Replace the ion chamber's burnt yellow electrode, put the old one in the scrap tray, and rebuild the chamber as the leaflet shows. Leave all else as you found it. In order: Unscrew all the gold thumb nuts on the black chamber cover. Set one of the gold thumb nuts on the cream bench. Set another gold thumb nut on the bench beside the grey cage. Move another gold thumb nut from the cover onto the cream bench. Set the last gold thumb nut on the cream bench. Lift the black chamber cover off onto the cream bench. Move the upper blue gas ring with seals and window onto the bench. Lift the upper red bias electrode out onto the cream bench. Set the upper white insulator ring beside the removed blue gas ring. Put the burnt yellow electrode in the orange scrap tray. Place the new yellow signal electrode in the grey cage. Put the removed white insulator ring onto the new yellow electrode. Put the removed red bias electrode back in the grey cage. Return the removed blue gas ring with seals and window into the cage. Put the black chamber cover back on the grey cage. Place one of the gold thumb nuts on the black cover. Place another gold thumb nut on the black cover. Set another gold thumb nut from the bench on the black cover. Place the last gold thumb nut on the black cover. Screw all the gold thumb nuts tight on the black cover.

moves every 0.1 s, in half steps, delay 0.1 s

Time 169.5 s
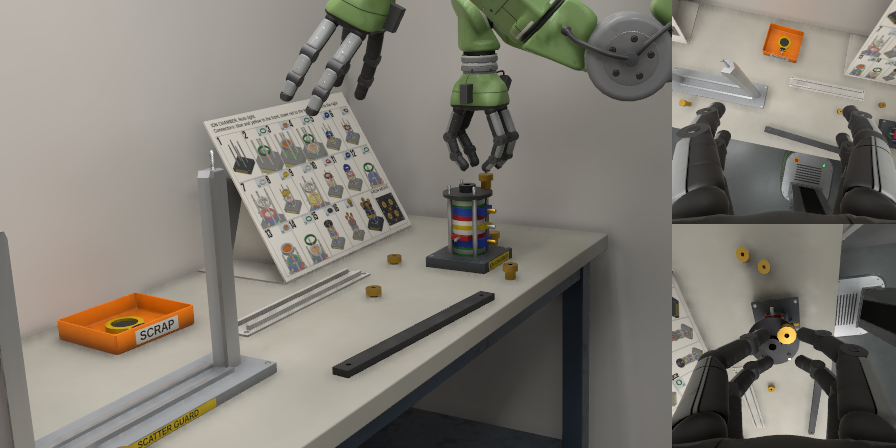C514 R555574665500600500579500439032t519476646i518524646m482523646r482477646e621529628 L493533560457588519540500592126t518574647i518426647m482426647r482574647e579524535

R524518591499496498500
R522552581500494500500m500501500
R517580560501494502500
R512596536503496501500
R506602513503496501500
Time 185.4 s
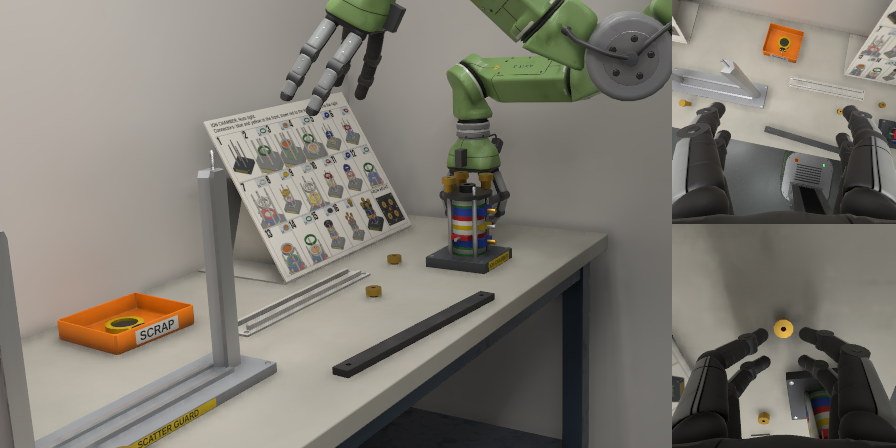C514 R555610694500600500578500437034t518475647i518525647m482525646r482475646e612533644 L493533560457588519540500592126t518574647i518426647m482426647r482574647e579524535

R500520500t500503500i500497500m500498500r500502500
R501514497t500509500i500492500m500492500r500508500
R501506497t500512500i500488500m500489500r500511500
R502500499t500505500i500492500m500492500r500508500
Rt500502499i500496498m500498499r500502499
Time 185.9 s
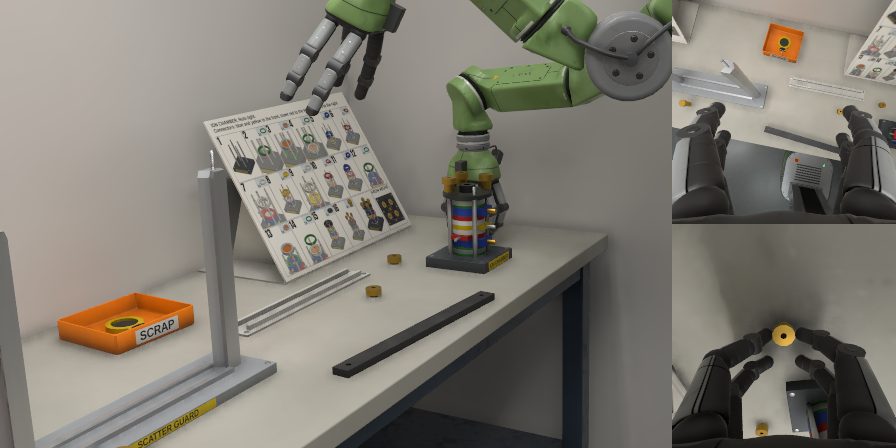C514 R555614694500600500578500437021t518482647i518520647m482517646r482483646e612533644 L493533560457588519540500592126t518574647i518426647m482426647r482574647e579524535

Rt500505497i500490495m500495497r500505497
Rt500509496i500487494m500492496r500508496
R502496499t500509496i500488495
R501482497t500512496i500486496m500492498r500508498
R501464497t500511496m500496499r500504499
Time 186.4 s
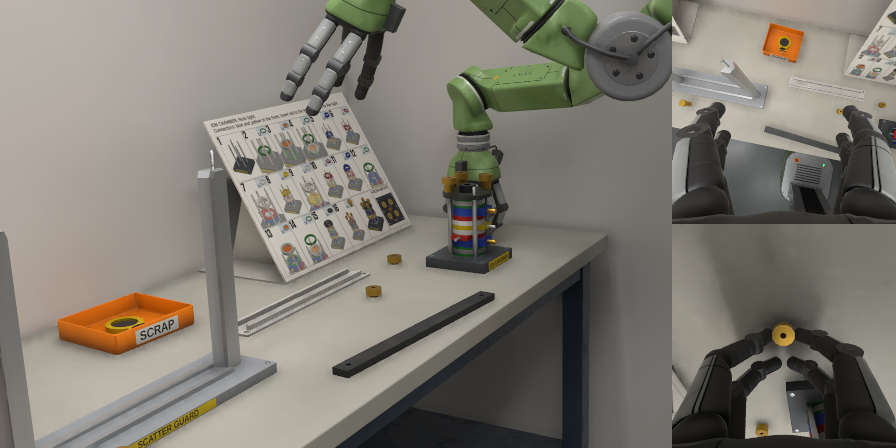C514 R555613694500600500578500437020t518482646i518518646m482509643r482491643e612534644 L492533560457588519540500592126t518574647i518426647m482426647r482574647e579524535

R501438491t500508498i500490497m500501501r500499501
R499416485t500506498i500490497m500504501r500496501
R497406478t500507498i500489496m500502501r500498501
R496406468t500508497i500487496m500499500r500501500
R494410456t500509497i500486495m500497499r500503499
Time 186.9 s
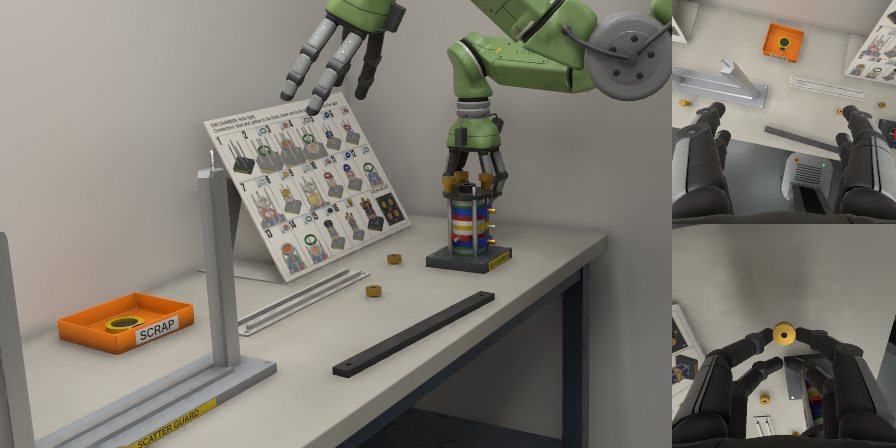C514 R555593690499600500578501437020t518483647i518519647m482509644r482490644e615531640 L493532560457588519540500592126t518574647i518426647m482426647r482574647e579524535

R492418444t500510496i500485494m500496498r500504498
R488430430
R486442418
R485456410i500486495
R485470404
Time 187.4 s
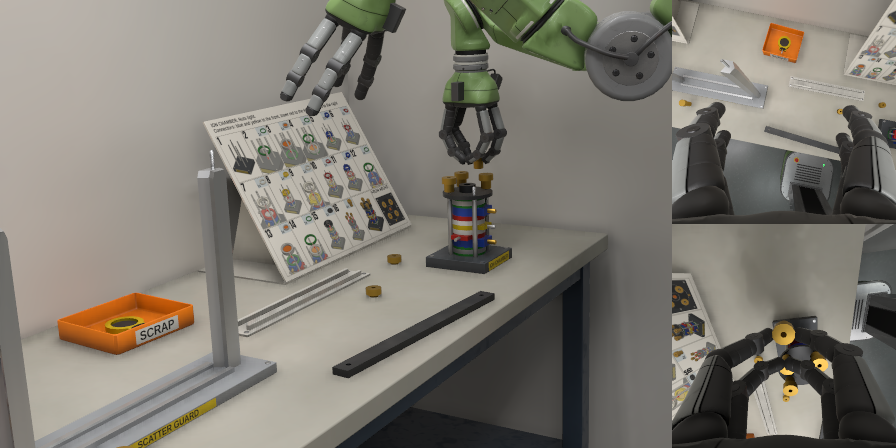C514 R551574673499600501578501437019t518483647i518518646m482507642r482493642e616528632 L493533560457588519540500592126t518574647i518426647m482426647r482574647e579524535

R485490402
R486506406
R490520432
R493526458498498501500
R498524480
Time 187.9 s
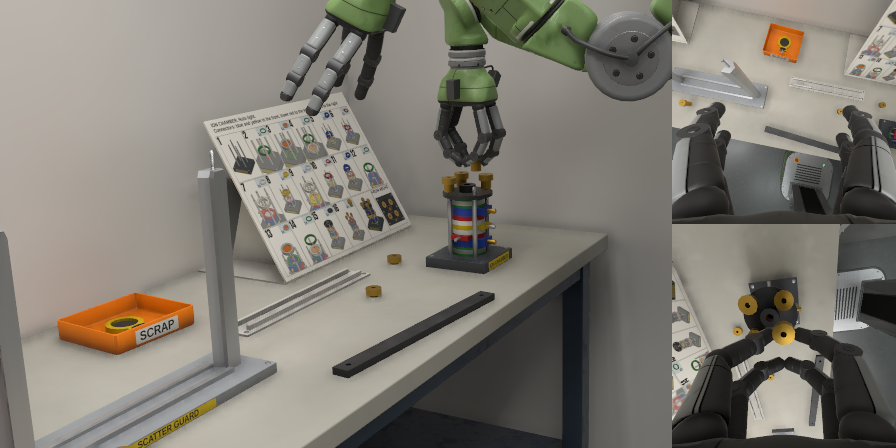C514 R547575650500600500578500437019t518483647i518518646m482507642r482493642e618531624 L493533560457588519540500592126t518574647i518426647m482426647r482574647e579524535

R501514496
Rt500507497i500490497m500502501r500498501
Rt500505498i500494498m500506502r500494502
hold
hold
